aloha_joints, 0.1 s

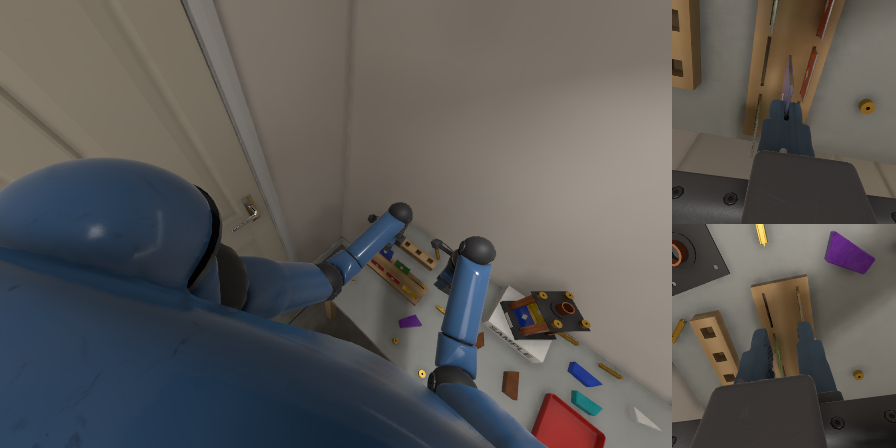R joints -11 12 101 0 -114 116, 493 -137 217, 0 0 -100, -97 25 0, 24. L joints -16 23 74 0 -96 -87, 558 75 154, 1 0 -100, -97 23 -1, 2. Torso joints 831. Base. Camera 92 36 945, 48 28 -83, 51 -86 0
[-0.285, 0.402, 1.289, 0.002, -1.682, -1.515, 0.02, -0.189, 0.218, 1.761, 0.000, -1.982, 2.018, 0.25, 0.831, 0.000, 0.000, 0.000]

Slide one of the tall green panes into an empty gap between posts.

[-0.284, 0.283, 1.525, 0.002, -1.806, -1.459, 0.01, -0.207, 0.226, 1.706, -0.001, -1.935, 2.035, 0.25, 0.831, 0.000, 0.000, 0.000]
